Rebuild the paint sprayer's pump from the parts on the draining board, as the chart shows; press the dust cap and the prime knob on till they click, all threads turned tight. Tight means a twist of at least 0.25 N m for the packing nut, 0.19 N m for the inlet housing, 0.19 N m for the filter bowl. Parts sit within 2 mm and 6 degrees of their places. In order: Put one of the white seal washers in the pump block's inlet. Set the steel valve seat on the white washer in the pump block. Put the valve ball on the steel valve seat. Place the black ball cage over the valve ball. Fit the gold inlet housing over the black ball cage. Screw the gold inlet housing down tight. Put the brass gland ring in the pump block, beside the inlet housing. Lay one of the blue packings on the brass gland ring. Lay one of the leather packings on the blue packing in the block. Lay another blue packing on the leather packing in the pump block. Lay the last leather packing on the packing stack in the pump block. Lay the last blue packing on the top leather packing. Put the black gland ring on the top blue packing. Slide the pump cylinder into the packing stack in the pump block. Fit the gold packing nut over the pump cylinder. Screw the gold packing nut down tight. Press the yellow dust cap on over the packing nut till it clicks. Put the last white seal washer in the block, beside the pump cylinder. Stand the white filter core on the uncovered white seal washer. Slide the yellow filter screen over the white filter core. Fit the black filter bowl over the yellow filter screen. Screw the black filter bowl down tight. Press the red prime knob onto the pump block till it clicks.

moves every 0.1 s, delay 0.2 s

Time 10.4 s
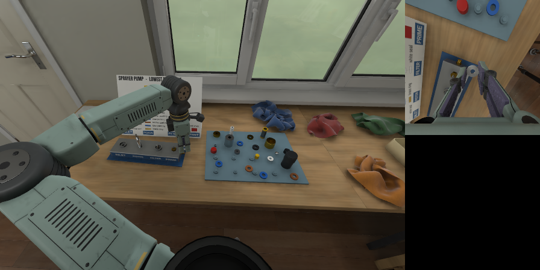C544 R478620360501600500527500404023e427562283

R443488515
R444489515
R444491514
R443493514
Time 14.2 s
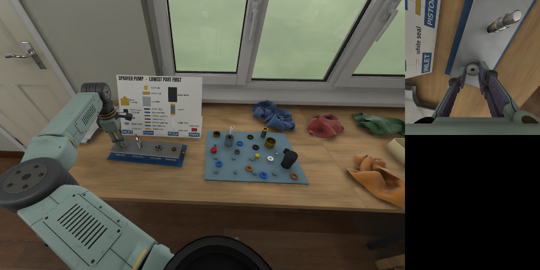C544 R410633376499600500527501404033e427574287

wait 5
R501492500
R501482500500500499500
R502467500
R504457500500500499504
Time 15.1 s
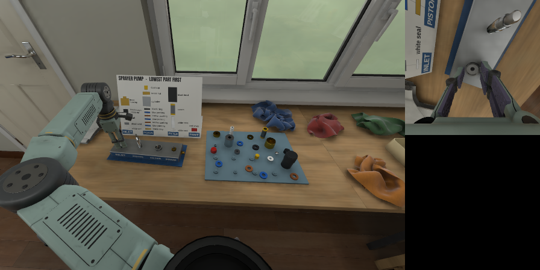C544 R410631376499600500527501404034e427572287

R514452500500499500500
R526456499499498500500
R540472498499496500500
R549489498500494500500
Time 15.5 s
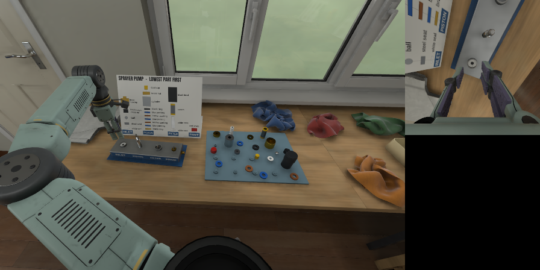C544 R414614376500600500528500404038e429563287

R555498498500492500500
R556500498500491499500
R557501498500488499500
R556502498499486499500
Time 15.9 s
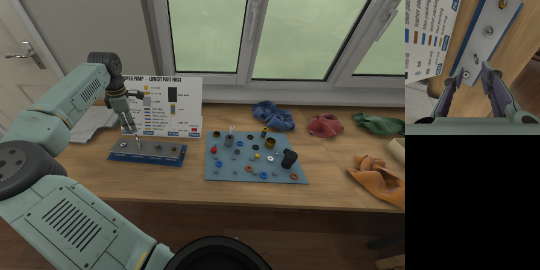C544 R435609375499600500537501407038e429560286

R557503499499484499500
R557505498500483499500
R555507498500482500500
R555507498500482499500
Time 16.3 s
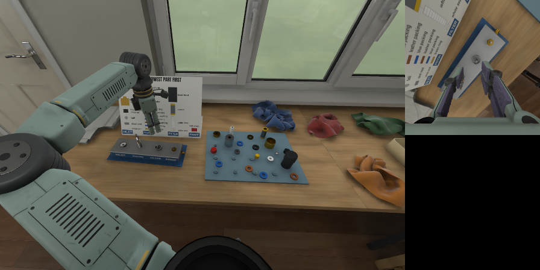C544 R458610375500600500555500416038e431558289

R555506498500482499500
R555506498500483499500
R556506498500483500500
R555506498500485500500
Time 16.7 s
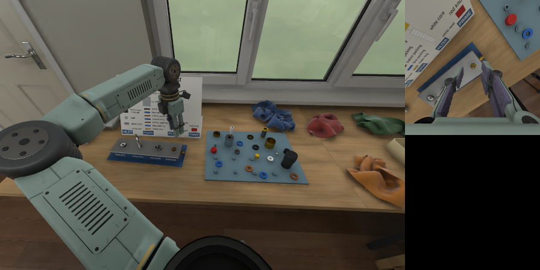C544 R481612374500600500574501433038e437555296

R556506498500487499500
R555506498500489499500
R555506498500491499500
R555506498500493500500
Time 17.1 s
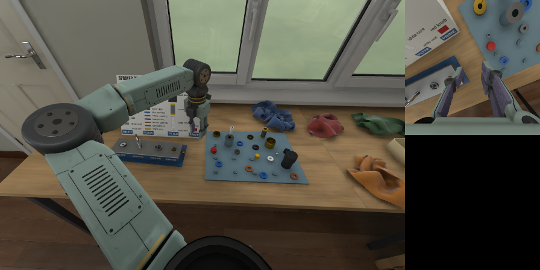C544 R504615373500600500586500449038e445554306

R556506499500495500500e530504527
R555507499e531506526
R555510498500499499500e534505525
R551515498
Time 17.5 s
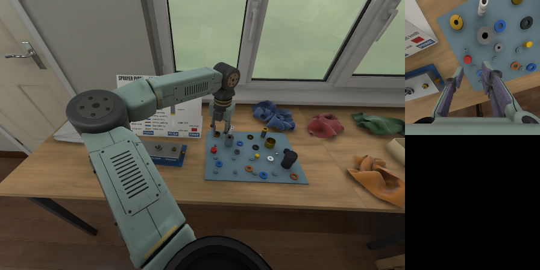C544 R526618373499600500591501458038e458554317

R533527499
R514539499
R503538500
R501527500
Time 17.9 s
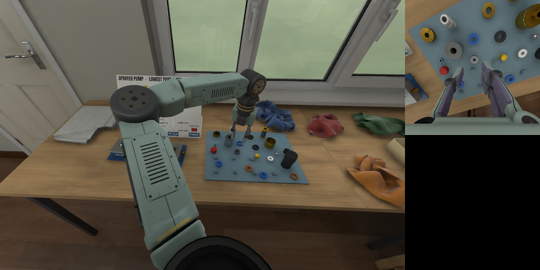C544 R543626372499600500591501458038e467559325

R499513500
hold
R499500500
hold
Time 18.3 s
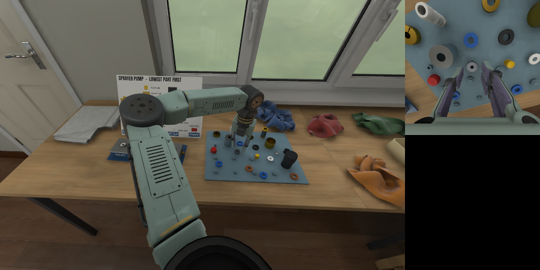C544 R544636372500600500591500458038e467562325

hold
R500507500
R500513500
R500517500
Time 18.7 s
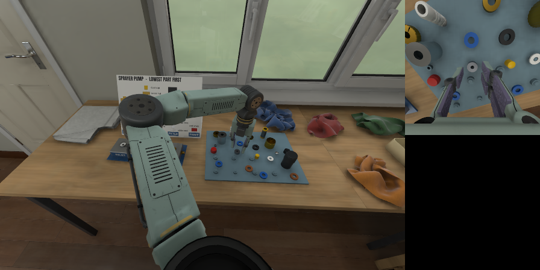C544 R544636372500600500591500458038e467562326

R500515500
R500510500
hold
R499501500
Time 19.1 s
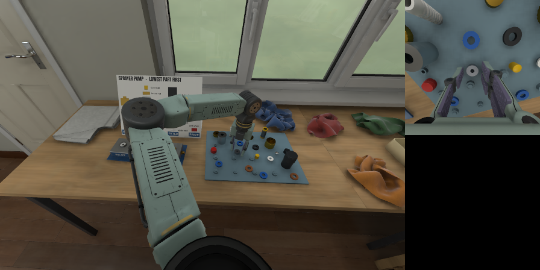C544 R544642372500600500591500458038e467565326

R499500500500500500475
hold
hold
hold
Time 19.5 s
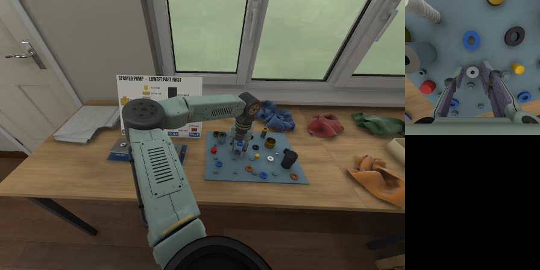C544 R544643372500600500591500458036e467565326

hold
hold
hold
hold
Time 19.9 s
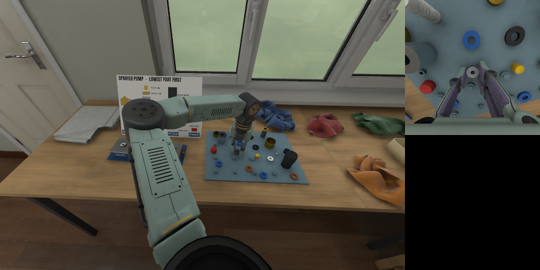C544 R544643372500600500591500458023e467565326

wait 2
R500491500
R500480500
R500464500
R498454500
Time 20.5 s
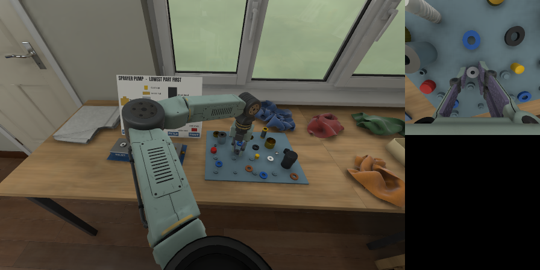C544 R544640372500600500591500458023e467564326

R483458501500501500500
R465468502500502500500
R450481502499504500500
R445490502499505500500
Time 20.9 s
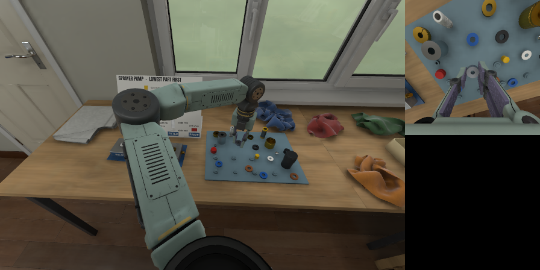C544 R539624372500600501590500457023e462556321

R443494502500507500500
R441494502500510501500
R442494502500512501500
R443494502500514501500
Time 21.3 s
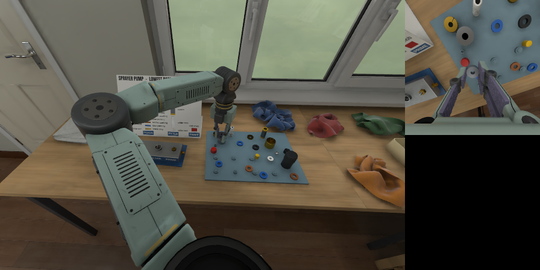C544 R516619373501600501586500449023e448555310

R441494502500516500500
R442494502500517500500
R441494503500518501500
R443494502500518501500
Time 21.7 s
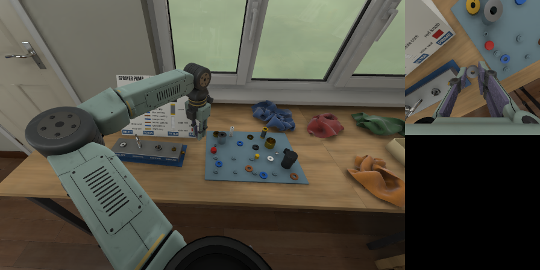C544 R493617373501600500574500433023e438557299

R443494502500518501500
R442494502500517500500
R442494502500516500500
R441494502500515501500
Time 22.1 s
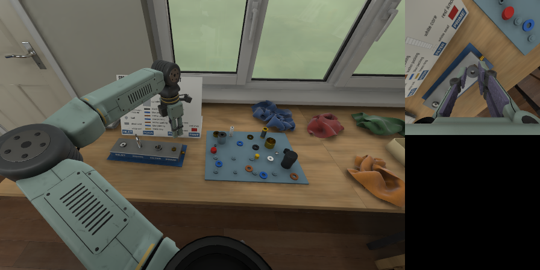C544 R469614374500600500554500416023e432559290

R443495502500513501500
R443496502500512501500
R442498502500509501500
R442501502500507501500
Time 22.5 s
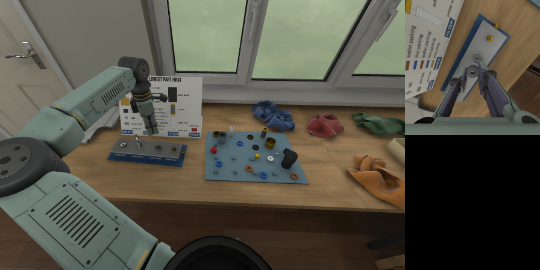C544 R445612375501600500536500407023e429561286

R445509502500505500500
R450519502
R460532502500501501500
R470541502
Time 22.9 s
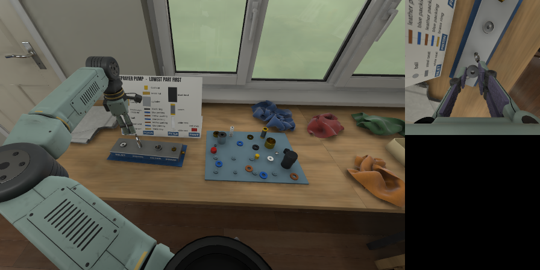C544 R421614375501600500527499404023e428564286

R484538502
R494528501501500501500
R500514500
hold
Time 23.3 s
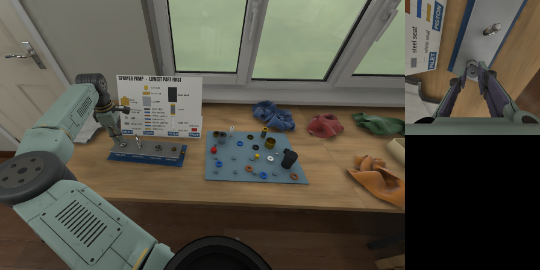C544 R410629376501600499527499404023e427572287

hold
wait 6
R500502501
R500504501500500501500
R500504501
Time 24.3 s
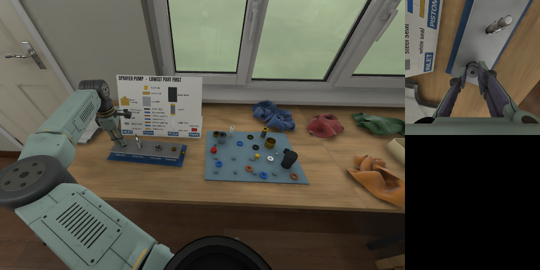C544 R410631376500600500527500404023e427572287

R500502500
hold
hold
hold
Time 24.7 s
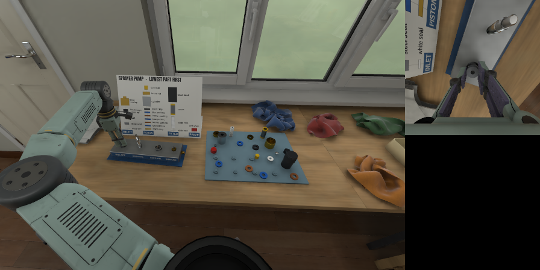C544 R410632376499600500527500404023e427573287

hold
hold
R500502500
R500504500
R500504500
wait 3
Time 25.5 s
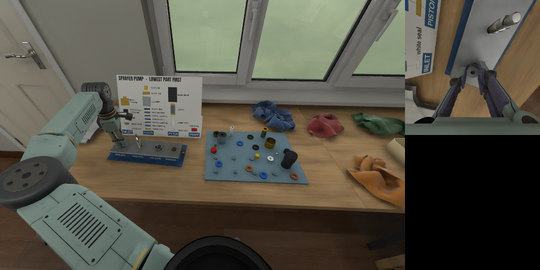C544 R410633376499600500527500404023e427573287

hold
R500500500500500500511
hold
hold
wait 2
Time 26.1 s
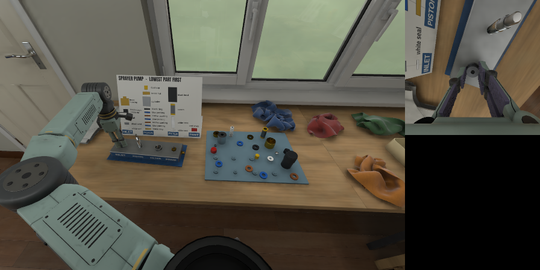C544 R410633376499600500527500404031e427573287

hold
R500495500
R500487500500500499500
R501473500
R501459500
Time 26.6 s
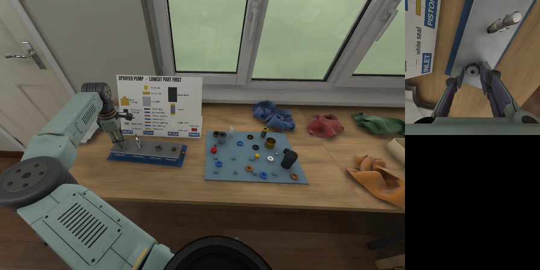C544 R410632376499600500527500404034e427572287

R508451500500501500494
R518452499
R533465499500502500500
R546483498500502500500
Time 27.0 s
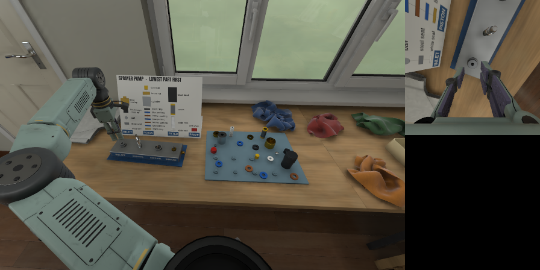C544 R413615376500600500526500403031e429563287

R556495498499503500500
R557500498499504500500
R557500498500506499500
R558500497500508499500
